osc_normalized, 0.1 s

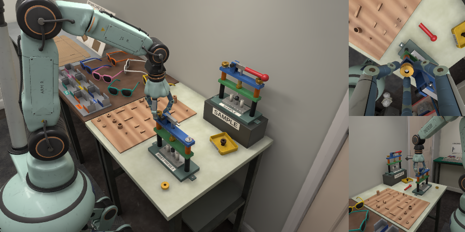R 346 -74 188, 0 0 -100, 17 -99 0, 36, tips 0 -26 147, 23 13 147, -23 13 147. Base. Camera -127 -754 813, 50 61 -61, 78 -63 0

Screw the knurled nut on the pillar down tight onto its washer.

[0.000, 0.000, 0.000, 0.000, 0.000, 0.000, 0.52, 0.000, 0.013, 0.000, -0.008, -0.002, -0.001, 0.013, -0.009, 0.000, 0.000, 0.000, 0.000]
